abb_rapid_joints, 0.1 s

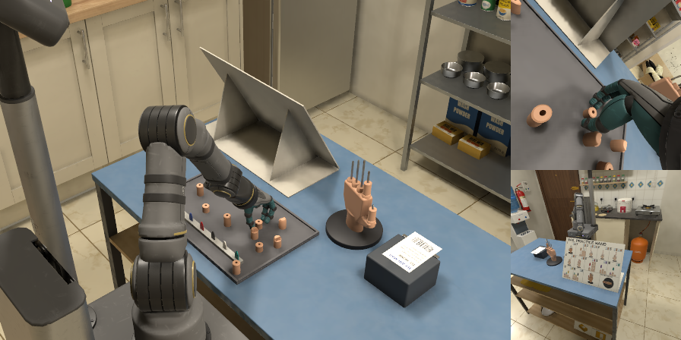R joints -51 33 -19 117 -83 12 118, 461 215 24, 0 0 -100, 100 0 0, 28, tips 13 19 105, 20 60 105, 6 60 106. Torso joints 575. Base. Camera -356 -737 1111, 52 61 -59, 76 -65 0
MoveAbsJ [-51.4,33.3,-18.8,116.8,-83.3,11.8,118.4], vmax, fine, tool0;
g_MoveTo 28.2;
Set_thumb [12.6,19.2,104.9];
Set_index [19.8,59.5,105.5];
Set_middle [6.0,60.3,105.9];
Set_torso [574.8];
Set_base [0.0,0.0,0.0];

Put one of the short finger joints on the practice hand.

g_MoveTo 16.4;
Set_thumb [12.6,26.2,105.0];
Set_index [19.8,54.5,105.5];
Set_middle [5.0,53.3,105.9];
Set_base [0.1,0.0,0.0];
